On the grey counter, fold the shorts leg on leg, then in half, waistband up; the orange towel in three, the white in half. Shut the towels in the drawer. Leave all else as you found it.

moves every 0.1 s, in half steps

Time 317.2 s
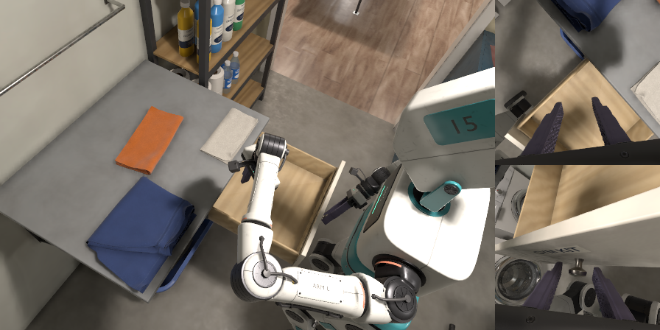C556 R612788384434564462532571563055e719714440 L532724376493599511453487587052e528662294

R503496502e517506473
R516484505499502494500e519482491
R531472508496504489500e516454512
R544472518493504482500e509434529
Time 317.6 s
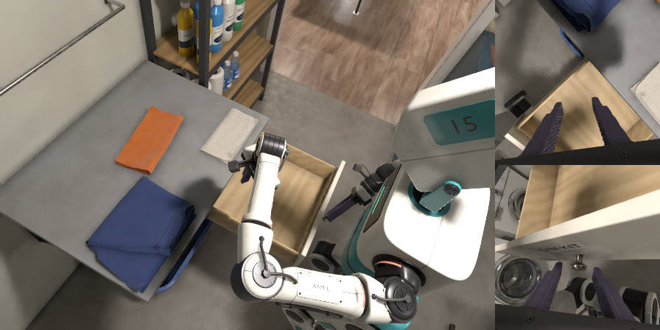C556 R617784386437567462538570561055e723709438 L532724376493599511453486587052e528662294

R551480525492504477500 Le501494498
R545494531491506476500e486430542
R537508537492508474500e514472495
R536512542490508473500e552522429
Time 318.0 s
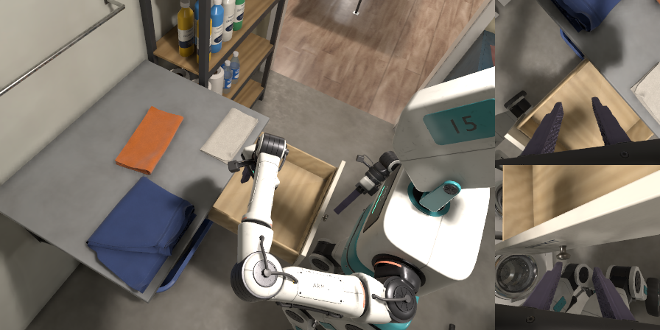C556 R627784394449576460554564554055e723696443 L532724376493599511453487587052e528662293

R537510540487506473500e546530432
R537508540489506474500e517520463
R534510548492506474500e505520479
R535510551495508474500e503526480
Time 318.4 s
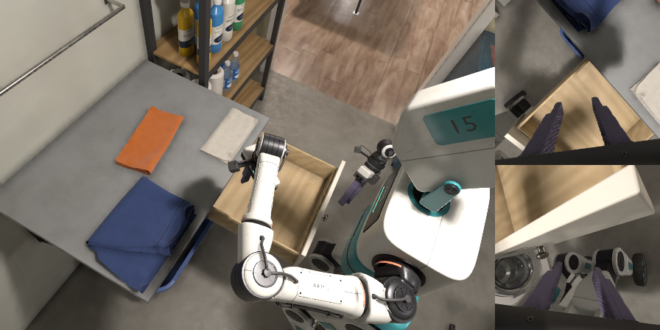C556 R635785404463582456569556546055e730702433 L532724376493599511453487587052e528662293

R535508553499510474500e504526478
R536508559505514476500e508526469
R537510565511516478500e510530460
R539508569514516478500e507534460
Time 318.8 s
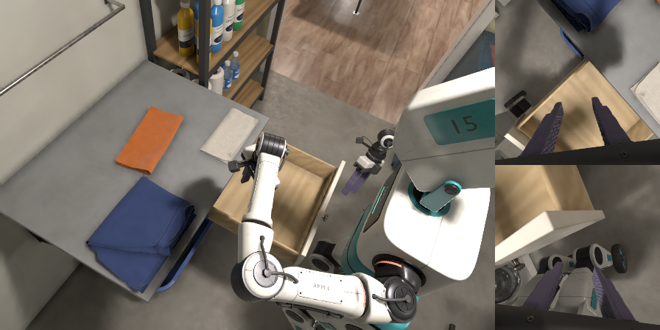C556 R643787417474589464582541540055e732708425 L532724376493599511453486587052e528662293

R541508573514516478500e499536467
R540508574515516479500e493536475
R538506573515516479500e489538482
R532504571515516479500e484532498
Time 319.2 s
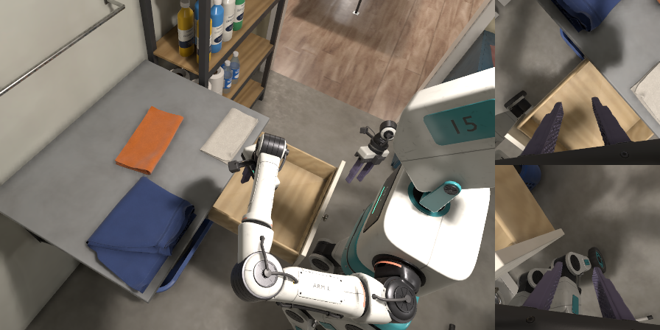C556 R652788433484596476592523533055e731716419 L532724376493599511453487587052e528662293

R525504571514514481500e482514521
R510502577514512485500e477502541
R491498583513510490500
R468496583510508493500
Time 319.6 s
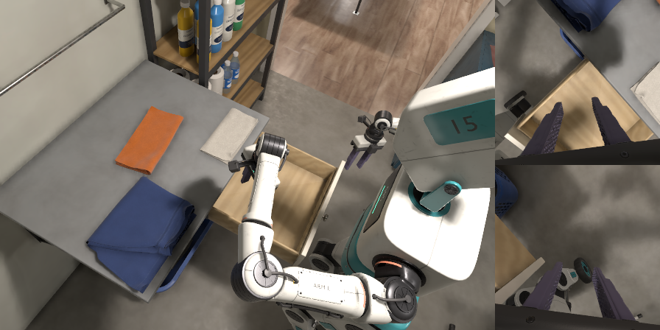C556 R652788451493599486596511526055e726718427 L532724376493599511453486587052e528662294

R452494579509508494500e453482584
R444492563508506496500
R442486544507504498500
R440474530504502501500
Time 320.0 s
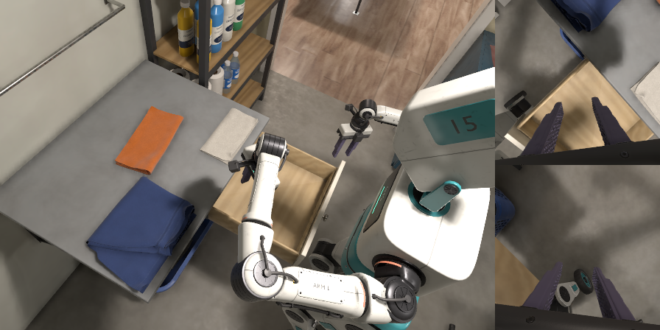C556 R639786463496600492597506522055e715714444 L532724376493599511453486587052e528662294

R439462525501502506500 L499500502
R436452522 L499502512500502500500
R435444521499500504500e451496536 L499506522
R435440524498500506500e446506530 L495510534500502500500
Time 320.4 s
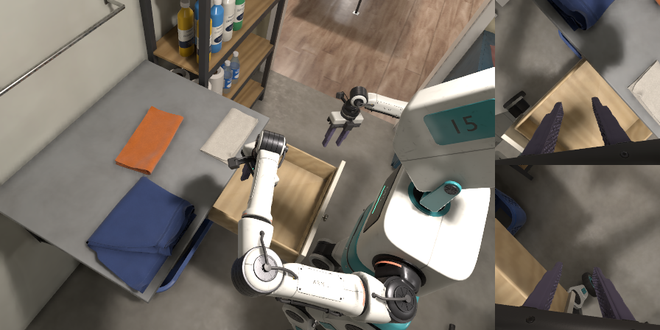C556 R625775468493599491597509522055e704711453 L531725379493599511454487588052e528662296

R435440521498500506500e443512527 L493510540502504501500
R434442518499498504500e438516524 L492510544502504501500
R434444516501498506500e435512521 L491512543503504500500
R433446510e439492525 L489514542
